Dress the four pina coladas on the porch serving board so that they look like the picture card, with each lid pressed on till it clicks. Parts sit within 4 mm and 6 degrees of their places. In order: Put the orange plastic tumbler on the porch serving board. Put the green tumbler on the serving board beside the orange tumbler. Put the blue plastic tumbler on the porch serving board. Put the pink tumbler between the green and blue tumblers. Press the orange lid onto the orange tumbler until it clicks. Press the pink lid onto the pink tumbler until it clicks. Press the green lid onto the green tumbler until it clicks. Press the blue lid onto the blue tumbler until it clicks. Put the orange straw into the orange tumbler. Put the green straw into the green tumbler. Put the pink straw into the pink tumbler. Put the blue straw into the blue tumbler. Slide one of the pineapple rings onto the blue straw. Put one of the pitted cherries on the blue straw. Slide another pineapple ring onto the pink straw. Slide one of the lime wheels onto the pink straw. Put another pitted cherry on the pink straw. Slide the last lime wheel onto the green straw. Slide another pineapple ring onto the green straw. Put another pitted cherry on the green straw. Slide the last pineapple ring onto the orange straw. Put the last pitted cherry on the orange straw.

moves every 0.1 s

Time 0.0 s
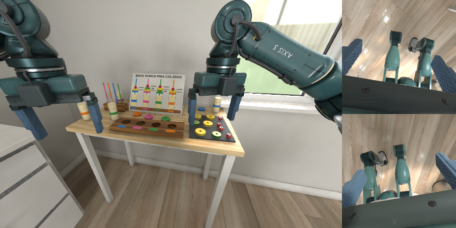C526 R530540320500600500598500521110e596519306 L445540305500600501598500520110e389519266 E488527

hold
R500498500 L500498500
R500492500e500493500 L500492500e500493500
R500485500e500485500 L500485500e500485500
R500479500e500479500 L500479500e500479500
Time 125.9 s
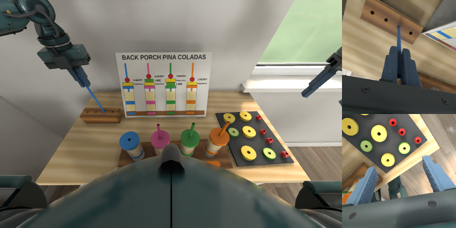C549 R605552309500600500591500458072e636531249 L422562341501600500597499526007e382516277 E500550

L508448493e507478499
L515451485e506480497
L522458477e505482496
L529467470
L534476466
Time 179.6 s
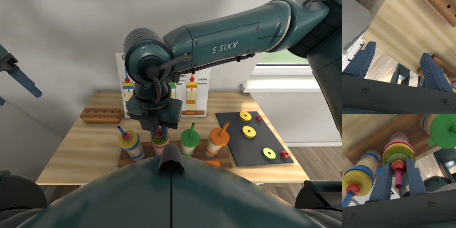C549 R493573291499600500597501475023e566511310 L400552308500600500591500542072e369527246 E500550

hold
hold
hold
hold
hold
R500496500
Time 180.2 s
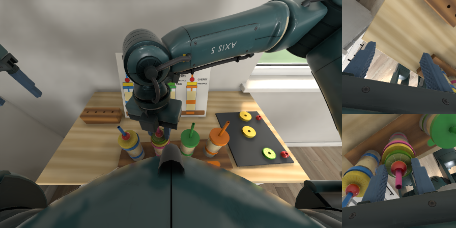C549 R493573291500600500597500475038e566511309 L400552308500600500591500542072e369527246 E500550

R500490500
R501479501500501500500
R503466501500502501500e506482492
R510462504500504500521
R521467509500505500500
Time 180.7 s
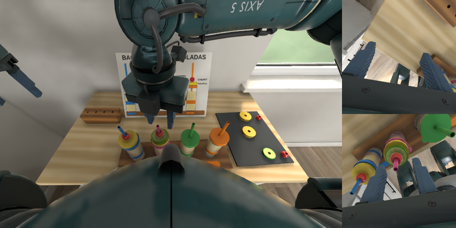C549 R496558293500600500596500471046e569504307 L400552308500600500591500542072e369527246 E500550

R533480514500506500500
R543495518500506500500
R548507520499506500500
R549515521499506500500
R548520518500506499500e546517483
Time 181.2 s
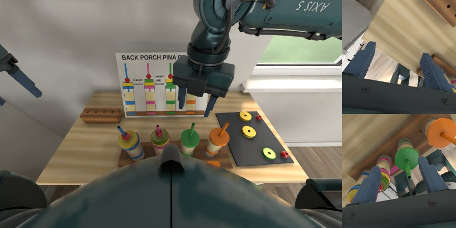C549 R519559303499600500592501460059e593509301 L400552308500600500591500542072e369527246 E500550

R549521515500506499500
R549521511500506499500
R550521508500506499500
R551521505500506500500
R551521501500506500500
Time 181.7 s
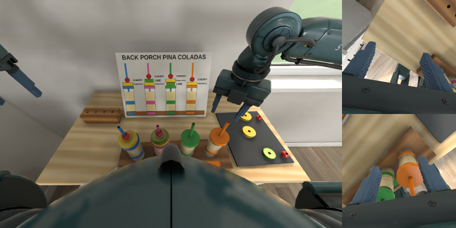C549 R546570308499600500587501450059e616520287 L400552308500600500591500542072e369527246 E500550

R551522498500506499500e534517459
R550521495500506499500e531515455
R550520492500506500500
R550521488500506500500
R549521486500505499500
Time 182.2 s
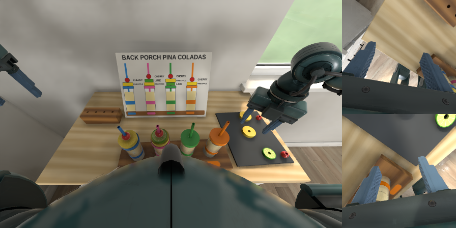C549 R574582304499600500581501441059e633530262 L400552308500600500591500542072e369527246 E500550

R548520484500505499500
R547522483500506499500
R546525482500506499500
R539529485500506500500
R530534488500506500500
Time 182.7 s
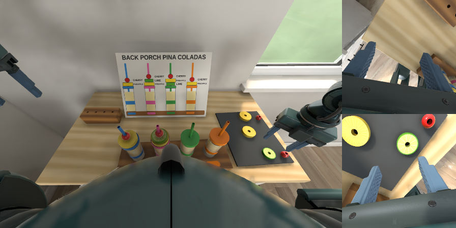C549 R597596296499600500574500433059e637537234 L400552308500600500591500542072e369527246 E500550

R519531493500505499500
R509523496
R503513499500501500500
hold
hold
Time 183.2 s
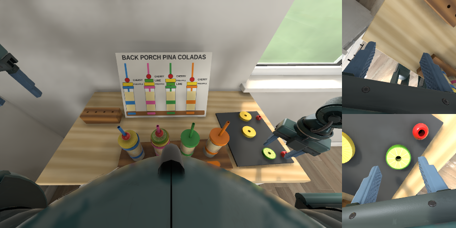C549 R601604295500600500571500430059e637537230 L400552308500600500591500542072e369527246 E500550

hold
hold
R500505500
R500511500
R500517500
R499520500
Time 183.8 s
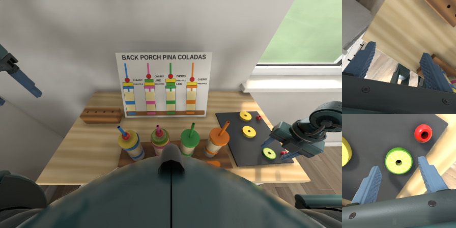C549 R601610295500600500571500430059e637537231 L400552308500600500591500542072e369527246 E500550

R500518500
R500512500
R500506500
hold
hold
hold
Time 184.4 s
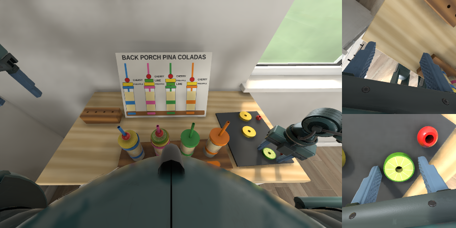C549 R601614295500600500571500430059e637537233 L400552308500600500591500542072e369527246 E500550

R500500500500500500477
hold
hold
hold
hold
hold
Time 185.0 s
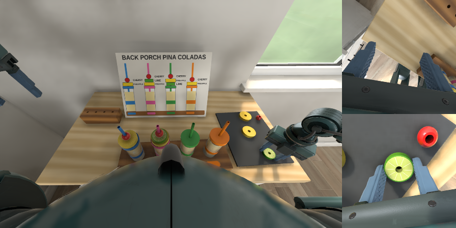C549 R601614295500600500571500430043e637537233 L400552308500600500591500542072e369527246 E500550

R500496500
R500490500
R498481502500498500500
R494469504500496500500e499502500
R486461508500494500500e499501509
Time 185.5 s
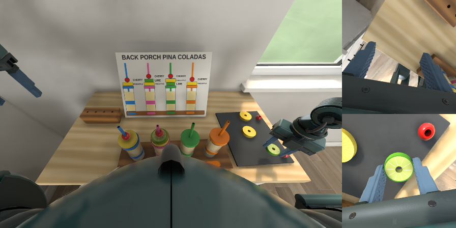C549 R599604296500600500574500433043e637537232 L400552308500600500591500542072e369527246 E500550

R477459514500493500500e501499524
R469462519500492500500e500494538
R464467522499491500500e497491547
R462469522500491500500e493488549
R460470520500491500500e490486549
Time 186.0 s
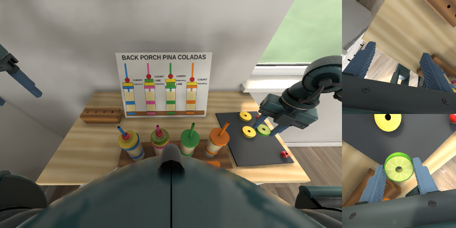C549 R581585306500600500584500445043e636534251 L400552308500600500591500542072e369527246 E500550

R459470517500491500500e486484548
R458469513500491500500e483482545
R457469507500491500500e480479541
R456469502500490501500
R457469497500490501500
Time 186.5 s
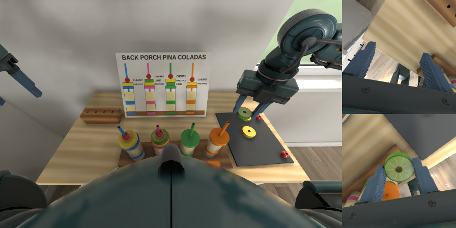C549 R558568310500600500592500461043e626524275 L400552308500600500591500542072e369527246 E500550

R457469492500491500500
R458470487500491500500
R458471483500490501500e472475523
R459473480500490501500e470474520
R460477479500490500500e468475519
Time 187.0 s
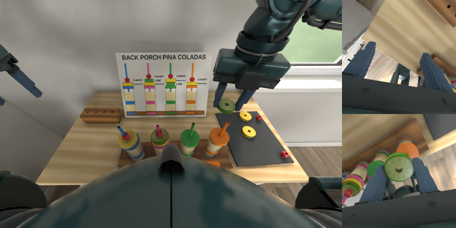C549 R535553301501600500598500478043e611511289 L400552308500600500591500542072e369527246 E500550

R464487480500490500500e470482517
R472501484500491501500e477492514
R483511490499492501500e486500510
R493514496499495500500
R498511499500497500500
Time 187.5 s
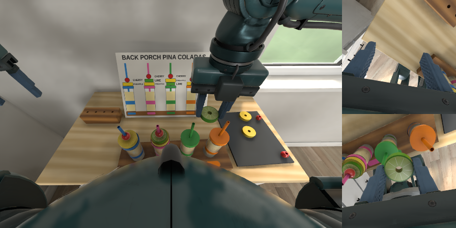C549 R525554295501600500600499491043e600506296 L400552308500600500591500542072e369527246 E500550

R499506500
hold
hold
hold
R494500499
R487501497
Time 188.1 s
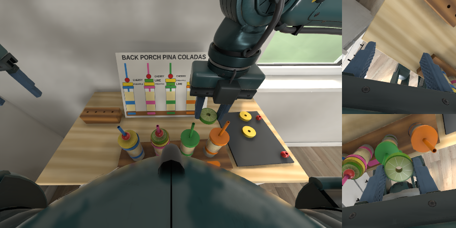C549 R524556295500600500600500492043e599507297 L400552308500600500591500542072e369527246 E500550

R482502496
R481504496
R486507497
R493510499
R498513500
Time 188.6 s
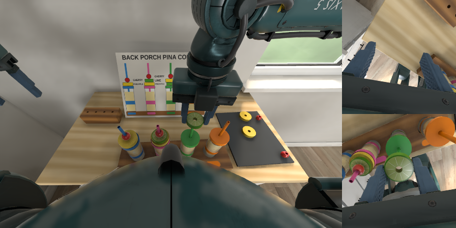C549 R517558293500600500600500492043e592506301 L400552308500600500591500542072e369527246 E500550

R500516500
R501522500
R501529500e500510504
R500531499
R500528499
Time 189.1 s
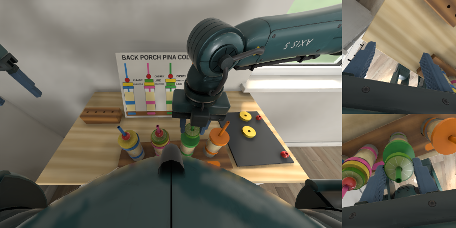C549 R516572293500600500600500492043e591512303 L400552308500600500591500542072e369527246 E500550

R500521500
R500514500
R500507500
hold
R500500500
hold
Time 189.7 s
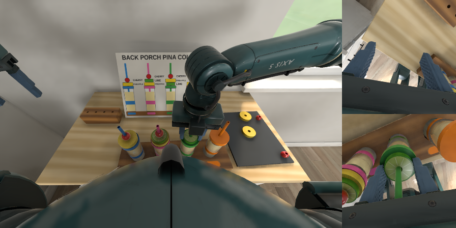C549 R516579293500600500600500492043e591515304 L400552308500600500591500542072e369527246 E500550

R500500500500500500516
hold
hold
hold
R500499500
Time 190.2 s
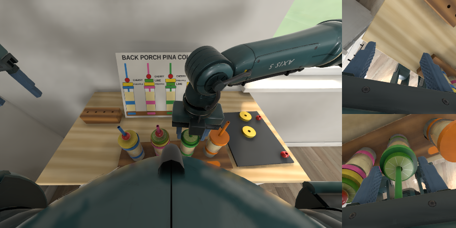C549 R516579293500600500600500492059e591515304 L400552308500600500591500542072e369527246 E500550

R500493500
R500485500500501500500
R500471500
R502460501
R510457503500501500500
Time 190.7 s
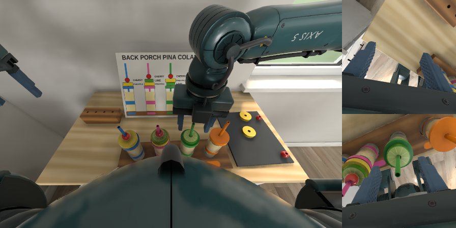C549 R517565293500600500600500491059e592510302 L400552308500600500591500542072e369527246 E500550

R520462506500502500510e521486482
R534475511500502500500e533497478
R546488516500502500500e542509474
R552500518499503500500e544519472
R553508518499503499500e541522470
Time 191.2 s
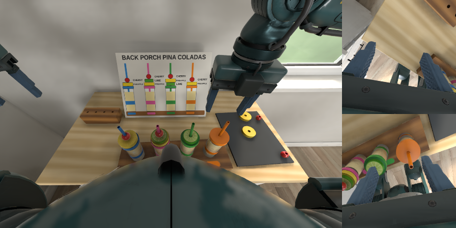C549 R539556301499600500599501486069e610511290 L400552308500600500591500542072e369527246 E500550

R552514517500503499500e537523468
R551517517e533523467
R551518517500502499500e528523468
R550520518500503499500e523521469
R549523518500503499500e519518470
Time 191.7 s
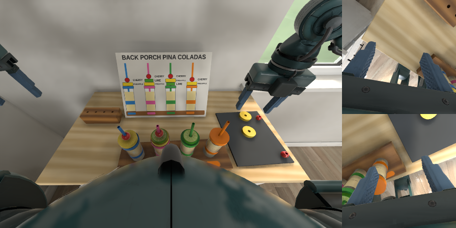C549 R566565311500600500598500482069e627523272 L400552308500600500591500542072e369527246 E500550

R547527516500502500500
R543532515500502500500
R539538514501503499500
R533543512501503499500
R526547510500503499500
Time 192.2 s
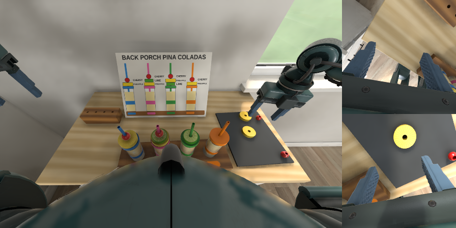C549 R587585318500600500597500477069e634532260 L400552308500600500591500542072e369527246 E500550

R518548507
R511546504501502500500
R505535502
R502521501
R500510501
